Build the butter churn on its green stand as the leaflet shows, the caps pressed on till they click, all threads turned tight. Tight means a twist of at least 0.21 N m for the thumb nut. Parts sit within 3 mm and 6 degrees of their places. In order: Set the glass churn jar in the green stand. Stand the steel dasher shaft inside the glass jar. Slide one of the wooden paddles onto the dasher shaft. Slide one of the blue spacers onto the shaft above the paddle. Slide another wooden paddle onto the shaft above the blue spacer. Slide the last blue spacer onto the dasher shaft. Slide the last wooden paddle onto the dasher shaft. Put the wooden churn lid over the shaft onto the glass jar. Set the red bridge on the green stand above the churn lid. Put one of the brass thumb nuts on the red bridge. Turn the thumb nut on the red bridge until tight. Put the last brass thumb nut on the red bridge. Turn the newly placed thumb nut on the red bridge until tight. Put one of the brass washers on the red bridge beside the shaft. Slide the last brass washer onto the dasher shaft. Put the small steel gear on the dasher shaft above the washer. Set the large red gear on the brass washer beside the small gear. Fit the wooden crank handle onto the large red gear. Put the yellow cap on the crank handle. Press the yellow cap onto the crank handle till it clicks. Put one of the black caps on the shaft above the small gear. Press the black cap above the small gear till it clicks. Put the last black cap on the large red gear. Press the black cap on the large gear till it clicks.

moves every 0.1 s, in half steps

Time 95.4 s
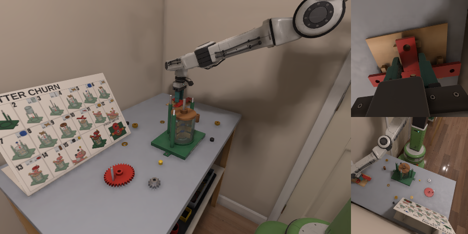C527 R514611527500600500555500584036e538524452

R502500500500500500464
hold
hold
hold
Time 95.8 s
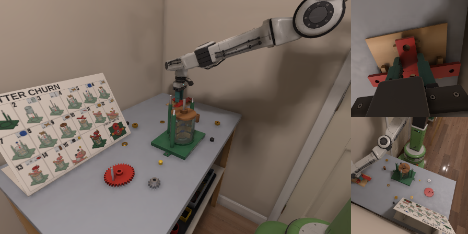C527 R514611527500600500555500584031e538524452

hold
R500482498
R498462491
R494444468e451480446
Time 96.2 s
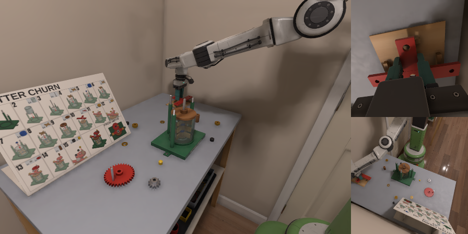C527 R514606525500600500555500584031e536523450

R493436442
R490432423
R490434415
R489436410
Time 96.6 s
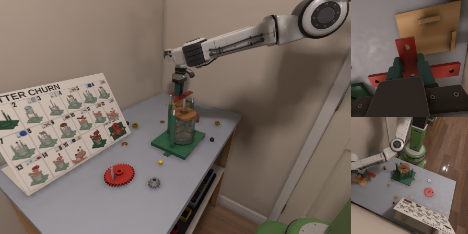C527 R512594511499600500555500584031e523520430

R489438410498498498500e462476403
R489436410e467472408
R488436412e475474410
R489438410e481476409
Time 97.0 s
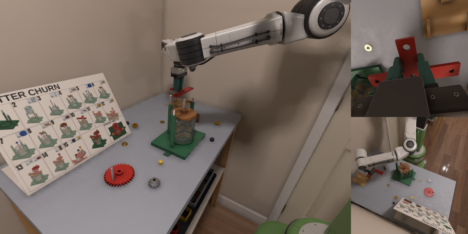C527 R510579490500600500554500584031e516515410

R489436410e487476410
R489436410e490472413
R488436412e495468411
R487440410e500472413
